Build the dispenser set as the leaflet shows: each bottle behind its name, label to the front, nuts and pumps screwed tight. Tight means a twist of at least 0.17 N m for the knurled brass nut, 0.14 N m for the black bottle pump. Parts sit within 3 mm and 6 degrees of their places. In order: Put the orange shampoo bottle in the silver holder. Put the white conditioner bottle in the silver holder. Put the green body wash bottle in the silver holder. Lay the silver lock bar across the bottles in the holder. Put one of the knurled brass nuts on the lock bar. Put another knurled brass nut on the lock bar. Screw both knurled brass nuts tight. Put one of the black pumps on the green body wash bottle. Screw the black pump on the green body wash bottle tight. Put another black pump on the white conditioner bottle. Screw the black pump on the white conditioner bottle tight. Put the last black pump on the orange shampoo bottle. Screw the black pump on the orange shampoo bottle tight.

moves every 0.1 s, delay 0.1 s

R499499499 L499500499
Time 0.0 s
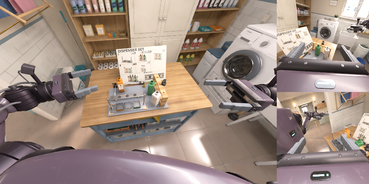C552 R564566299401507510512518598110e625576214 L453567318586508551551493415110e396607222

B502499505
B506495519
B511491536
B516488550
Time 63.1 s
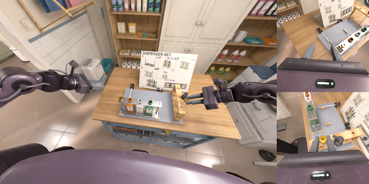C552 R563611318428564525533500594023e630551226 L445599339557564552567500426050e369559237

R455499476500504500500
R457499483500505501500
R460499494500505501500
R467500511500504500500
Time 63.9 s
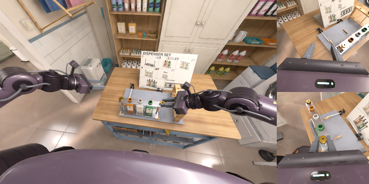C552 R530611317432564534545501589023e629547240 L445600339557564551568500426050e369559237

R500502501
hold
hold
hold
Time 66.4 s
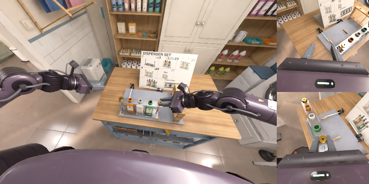C552 R529616320432564535546500589023e628547245 L445599339557564552568500426050e369559237

R501504499
R501504499
R500504499
R500502499
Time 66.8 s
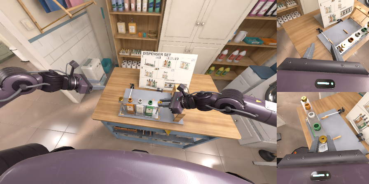C552 R529618320432564535546500589023e628548245 L445599339557564552568500426050e369559237

hold
hold
R500501499500500500515
hold
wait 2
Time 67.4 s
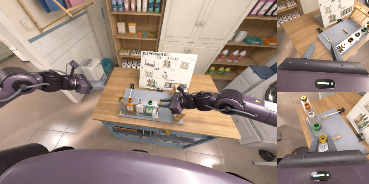C552 R529618320432564535546500589033e628548245 L445600339557564552568500426050e369559238

hold
hold
R501496499 L502500498498497499488
R501491499500500499500 L503501497493493497500
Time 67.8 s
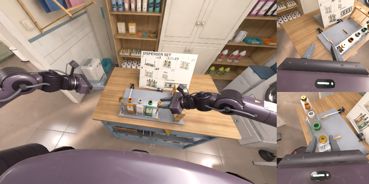C552 R529618320432564535546500589038e628548245 L445600339556564552568499427050e369559237

R501488499502497496500 L506502496486487494500
R500486499504493491500 L509504496478479490500
R500489499506487484500 L510505495473472487500
R501496499508482478500e486474529 L511506494471468487500
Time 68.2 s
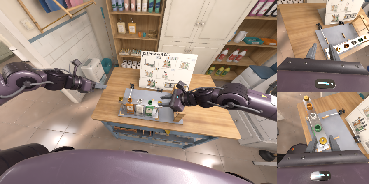C552 R529613320436569533538492592038e628546246 L448601338552571548583473450038e369557243

R501501499508478475500e483470534 L511506494471465488500
R501501499507475474500 L511506494472464489500
R501501498505474475500 L511506494473463490500
R501501498503472476500 L512506493474462490500
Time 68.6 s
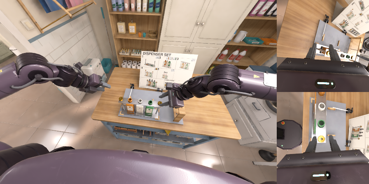C552 R530613319456587522497474596038e621534259 L453604335542582539585449515038e370551255

R501501499501471478500 L512505493475461491500
R501501498500471479500e459471530 L511506493476460493500
R501501498498471480500 L512505494478459494500e517482534
R502500499496472481500 L512505493479458495500e519483533
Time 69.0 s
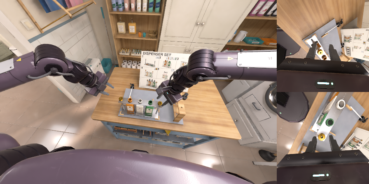C552 R530614319481598509447482583038e605521273 L458607333532590529549458576038e374545269

R502500498496477485500 L512505493480457497500e520485533
R501500498496484490500 L512506493481457498500e522488532
R501500499497491495500 L513506493483457499500e522488529
L513505494485456500500e525482526
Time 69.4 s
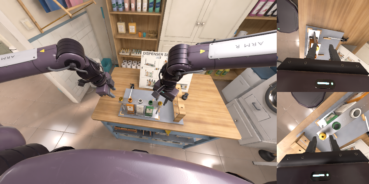C552 R530614319499600500422500563038e589513281 L464610330520596518487484598038e383538282

R502500498 L513505493486455501500e528475523
L513505493487455502500e532473521
L511505494489456503500e531482520
L510505494490457505500e531486519
